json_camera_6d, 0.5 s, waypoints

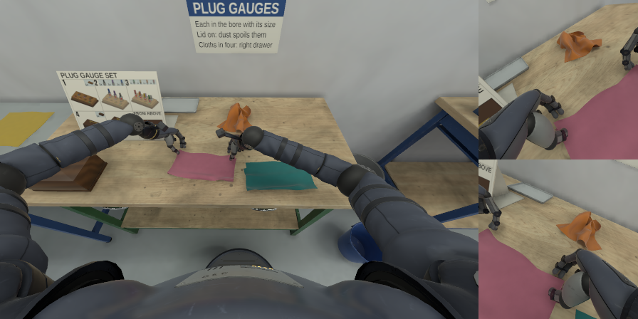R -36 -23 705, -32 65 69, -4 -74 67, 25, tips 15 27 124, 24 67 126, 6 67 125, -10 40 66, -21 39 59. L -269 -50 725, 24 72 66, -27 70 -66, 26, tips 15 -26 124, 24 -67 125, 7 -68 125, -10 -40 66, -22 -39 59. Base. Head 0 54. Camera 1493, 0 -58 -81
{"right": {"position": [-0.036, -0.023, 0.705], "rotation": [-0.948, -0.182, -0.263, -0.044, -0.740, 0.671], "gripper": 0.025, "thumb": [0.015, 0.027, 0.124], "index": [0.024, 0.067, 0.126], "middle": [0.006, 0.067, 0.125], "ring": [-0.010, 0.040, 0.066], "little": [-0.021, 0.039, 0.059]}, "left": {"position": [-0.269, -0.050, 0.725], "rotation": [0.933, 0.020, -0.358, -0.269, 0.699, -0.663], "gripper": 0.026, "thumb": [0.015, -0.026, 0.124], "index": [0.024, -0.067, 0.125], "middle": [0.007, -0.068, 0.125], "ring": [-0.010, -0.040, 0.066], "little": [-0.022, -0.039, 0.059]}, "base": [0.000, 0.000, 0.000], "head": [0.002, 0.949]}

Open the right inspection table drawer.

{"right": {"position": [-0.037, -0.042, 0.680], "rotation": [-0.947, -0.182, -0.263, -0.044, -0.739, 0.672], "gripper": 0.029, "thumb": [0.015, 0.025, 0.124], "index": [0.024, 0.068, 0.126], "middle": [0.006, 0.068, 0.125], "ring": [-0.010, 0.040, 0.066], "little": [-0.022, 0.039, 0.060]}, "left": {"position": [-0.269, -0.071, 0.700], "rotation": [0.934, 0.020, -0.358, -0.269, 0.699, -0.662], "gripper": 0.029, "thumb": [0.015, -0.026, 0.124], "index": [0.024, -0.068, 0.125], "middle": [0.007, -0.068, 0.125], "ring": [-0.010, -0.040, 0.066], "little": [-0.021, -0.040, 0.058]}, "base": [0.000, 0.000, 0.000], "head": [0.001, 0.949]}
